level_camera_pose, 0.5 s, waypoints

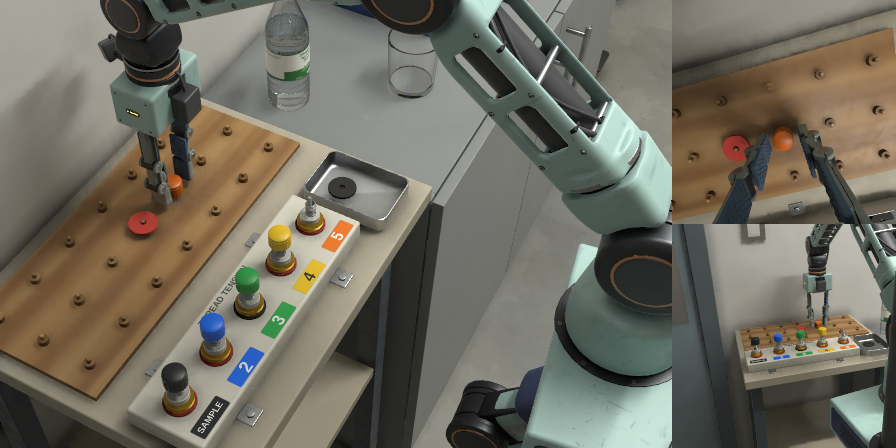R -203 920 875, 0 100 1, 47 -1 88, 38. Camera 961, 1 76 65, 100 -1 0
R449730469500600501547499588038

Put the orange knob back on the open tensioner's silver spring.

R449730469500600501547499588019
